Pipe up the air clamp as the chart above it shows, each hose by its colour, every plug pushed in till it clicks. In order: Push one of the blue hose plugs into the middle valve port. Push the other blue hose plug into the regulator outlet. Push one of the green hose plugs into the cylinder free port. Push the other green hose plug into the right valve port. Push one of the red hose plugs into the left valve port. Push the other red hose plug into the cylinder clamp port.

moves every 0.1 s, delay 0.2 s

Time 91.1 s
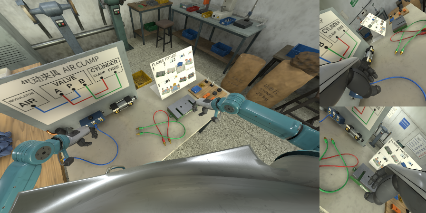C556 R557641330500600500442500581021t515529624i524564626m506564625e620579259 L412640288500600500475500403020t515471624i523436626m506436626e399597194

hold
hold
hold
hold
hold
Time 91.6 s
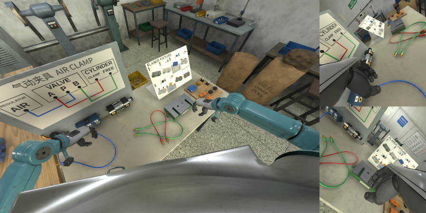C556 R557641330500600500442500581021t515529624i524564626m506564625e620579259 L412640288500600500475500403020t515471624i523436626m506436626e399597194

hold
L499501499
L494503497500499500500
L487507494500497500500
L476515487499493500500
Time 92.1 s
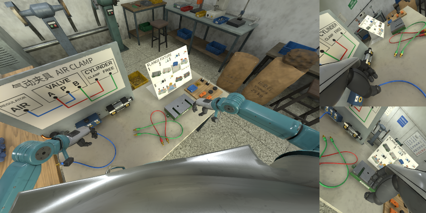C556 R557641330500600500442500581021t515529624i524564626m506564625e620579259 L411640287500600500476500403020t515471624i523436626m506436626e399597193

L465522481499490500500
L455527476499488500500
L450529474499487501500
L452528475499488501500
L458525479499489501500
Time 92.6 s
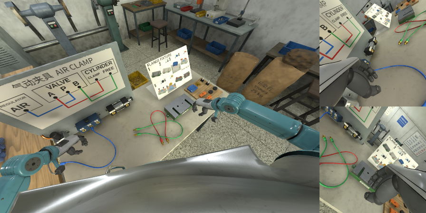C556 R557641330500600500442500581021t515529624i524564626m506564625e620579259 L392652277501600499493499400020t515471624i523436626m506436626e400593184

L470518485499492501500e503500497
L482511490499495501500
L491505496
L497502499500499500500
L500500500
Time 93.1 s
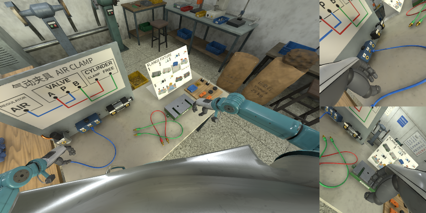C556 R557641330500600500442500581021t515529624i524564626m506564625e620579259 L378660270500600497506497400020t515471624i523436626m506436626e400592183

hold
hold
L494503499500501500500
L486508497500502500500
L476513494500503500500
L471515493500503500500
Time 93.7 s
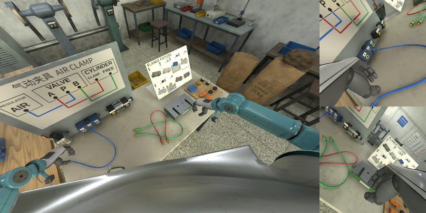C556 R557641330500600500442500581021t515529624i524564626m506564625e620579259 L376661270500600497505497400020t515471624i523436626m506435626e399591183

L473513494500503500500
L480510495
L489505498
hold
hold
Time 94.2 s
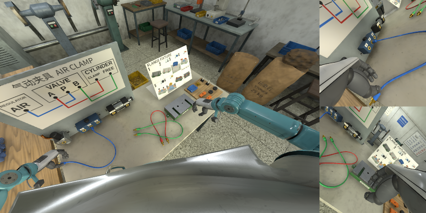C556 R557641330500600500442500581021t515529624i524564626m506564625e620579259 L364668267501600497501497400020t515471624i523436626m506436626e393589188

hold
hold
L500505500
L500512500
L500518500
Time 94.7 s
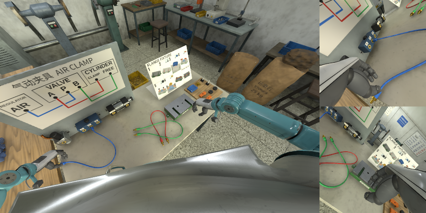C556 R557641330500600500442500581021t515529624i524564626m506564625e620579259 L364668267500600497501497400020t515471624i523436626m506435626e393590188

L500521500t501496500i500503500m500504500
L500518501t501494500i500506500m500506500
L500513500m500506500
L500507499t500495500i500506500m500506500
L500503500t500495500i500506500m500506500
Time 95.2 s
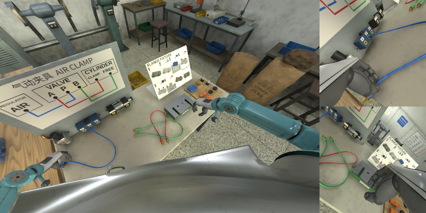C556 R557641330500600500442500581021t515529624i524564626m506564625e620579259 L364677267501600497501497400010t515466625i523441626m506441626e396594192

Lt500495500i500506500m500506500
Lt500495500i500507500m500506500
Lt500493499i500507498m500506499
Lt500497499i500507498m500507499
Lt500492498i499505499m500504498
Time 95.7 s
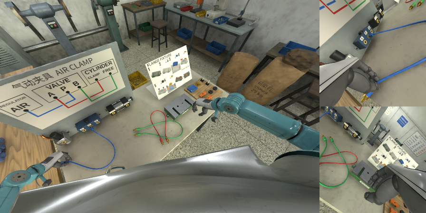C556 R557641330500600500442500581021t515529624i524564626m506564625e620579259 L363677268500600498501498400001t515464626i524447626m506447627e395594193

Lt501486496i498506498m500506497
Lt501481494i497508497m499507496
Lt501481494m499508496
hold
hold
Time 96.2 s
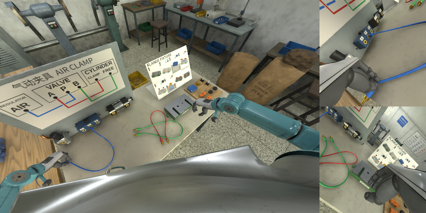C556 R557641330500600500442500581021t515529624i524564626m506564625e620579259 L363677268500600498501498400000t515463626i525448626m506448626e395594193

hold
L500496497
L500489497499501500500
L500478500500503501500i497509497
L503472500500506501500t501481494
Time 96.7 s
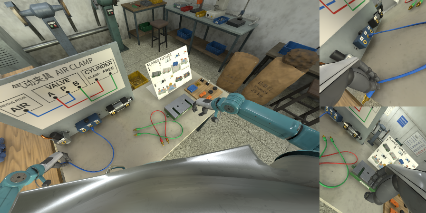C556 R557641330500600500442500581021t515529624i524564626m506564625e620579259 L364675267500600497501497400000t515463626i525448626m507448626e395593191

L505469501501510501500
L506471500501515501500
L507476500501523502500m499509495
L509483500501529503500
L510489501502531504500
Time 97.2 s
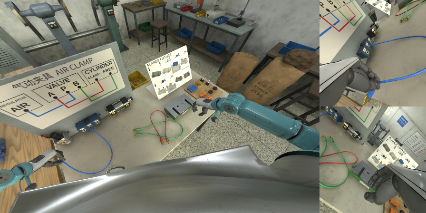C556 R557641330500600500442500581021t515529624i524564626m506564625e620579259 L366661267497600499477498403000t515463626i524449626m507448626e389584187

L510494501502531503500
L510496500503532503500
L510497499503532502500
L509497500503532502500
L508497501504531502500
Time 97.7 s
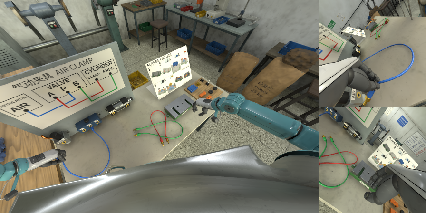C556 R557641330500600500442500581021t515529624i524564626m506564625e620579259 L371657267492599507428499431000t515463626i524449626m507448626e385582191

L505501504504529501500
L500507508503526501500
L494513513502516501500
L489516516500507500500
L490515514
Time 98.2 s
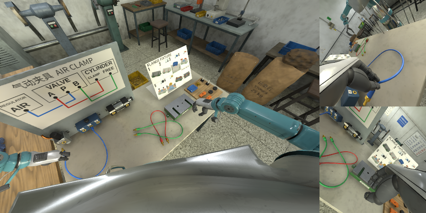C556 R557641330500600500442500581021t515529624i524564626m506564625e620579259 L372659271495598517404500471000t516463626i524449626m506448626e382584203

L492511510
L496506505
hold
L500501500
hold
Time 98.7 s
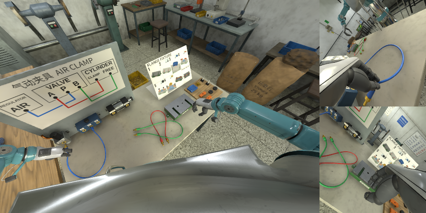C556 R557641330500600500442500581021t515529624i524564626m506564625e620579259 L369664275496599516404500473000t516463626i524449626m506448626e382587212

hold
hold
L495502502
L490504505
L489504507
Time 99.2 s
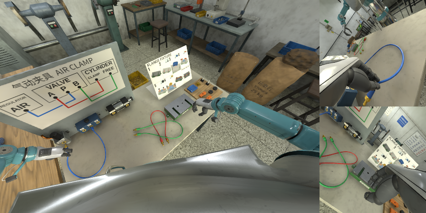C556 R557641330500600500442500581021t515529624i524564626m506564625e620579259 L368665276496599516404500472000t516463626i524449626m506448626e382587213

L489504507
L491502507
L494500507
hold
hold
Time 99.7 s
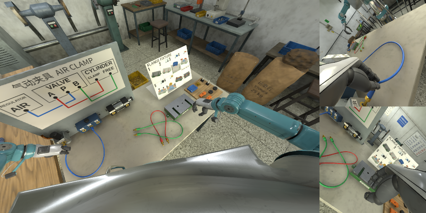C556 R557641330500600500442500581021t515529624i524564626m506564625e620579259 L364666279496599516404500473000t516463626i524449626m507448626e383588221

hold
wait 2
L501499499
L503499497
L501499498
L499498501
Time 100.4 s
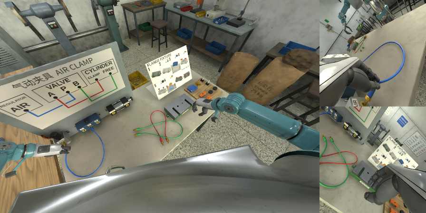C556 R557641330500600500442500581021t515529624i524564626m506564625e620579259 L364666279496599516404500473000t516463626i524449626m507448626e382588220

L497498503
L497499504
hold
L498499502
L498499502
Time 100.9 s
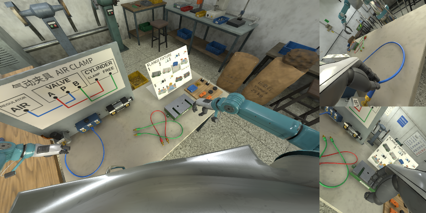C556 R557641330500600500442500581021t515529624i524564626m506564625e620579259 L363666279496599516404500473000t516463626i524449626m507448626e382588221

hold
hold
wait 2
L501500499
L503500496
L503501499
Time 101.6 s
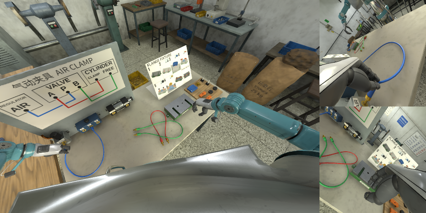C556 R557641330500600500442500581021t515529624i524564626m506564625e620579259 L364666279496599516404500473000t516463626i524449626m507448626e382588221

L502502503
L499502505
L497501505
hold
hold
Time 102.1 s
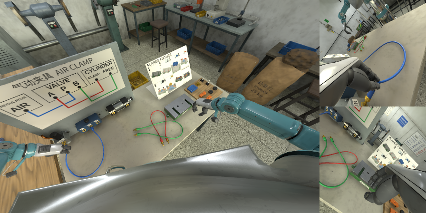C556 R557641330500600500442500581021t515529624i524564626m506564625e620579259 L364666280496599516404500473000t516463626i524449626m507448626e383588222

L499499501
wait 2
L502500498
L504500495
L502501498
L499501502
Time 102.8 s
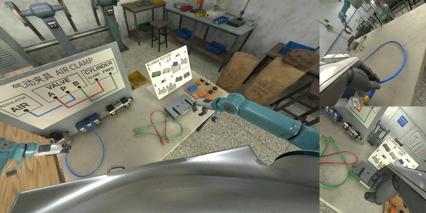C556 R557641330500600500442500581021t515529624i524564626m506564625e620579259 L364666280495599516404500472000t516463626i524449626m507448626e383588220

L498501505
L497500505
L497500503
hold
hold
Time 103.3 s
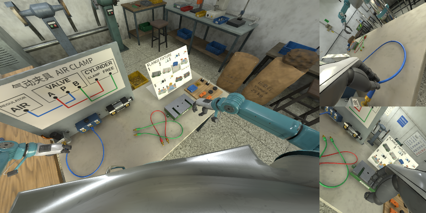C556 R557641330500600500442500581021t515529624i524564626m506564625e620579259 L364667280496599516404500473000t516463626i524449626m507448626e383588223

hold
hold
L501499499
L503500496
L503500498i498509497
L501501502
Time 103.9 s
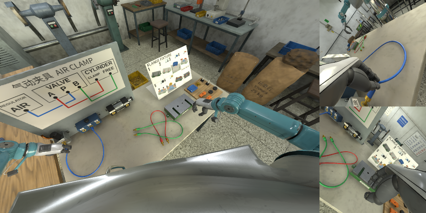C556 R557641330500600500442500581021t515529624i524564626m506564625e620579259 L364667280495599516404500473000t516463626i524449626m507448626e383588221

L498501505
L497501505
L497500504
L498499502
hold
